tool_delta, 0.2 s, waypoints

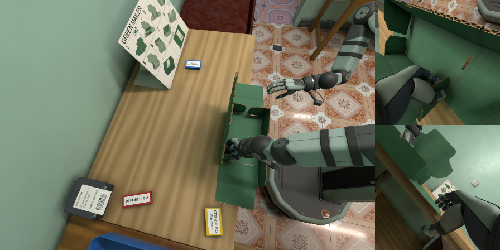R 342 705 444, -64 76 0, -76 -64 1, 58, tips 13 4 105, 18 75 106, 3 75 105, -10 75 102. L 118 690 159, -44 82 -36, -8 -44 -89, 13, tips 14 -29 102, 17 -42 100, 1 -68 103, -11 -76 102. Base. Camera 1510, -7 92 40, 100 7 0

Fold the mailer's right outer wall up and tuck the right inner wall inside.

R497478527483499500499t500500500i500500500m500500500r500500500 L506497510496502502487t499485494i500516490m499482502r500500500 B500500500
